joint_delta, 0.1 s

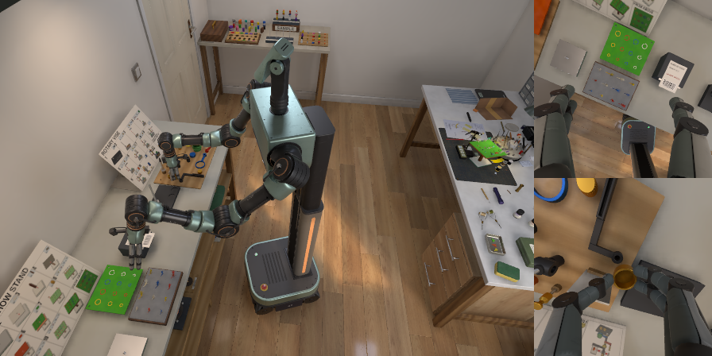R joints 21 14 75 15 -96 -97, 529 -335 80, 0 3 -100, -6 100 3, 26, tips 0 -21 145, 12 22 146, -12 23 146. L joints 44 0 84 0 -110 90, 655 237 323, 29 0 -96, 0 -100 0, 126, tips 0 75 145, 12 -74 147, -12 -74 147. Torso joints 891. Base. Camera 324 923 1384, -16 -64 -75, -97 24 0

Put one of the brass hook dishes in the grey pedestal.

R539425452428511538485t500511496i500491497m500491497 L499500502500499500500 B500500500
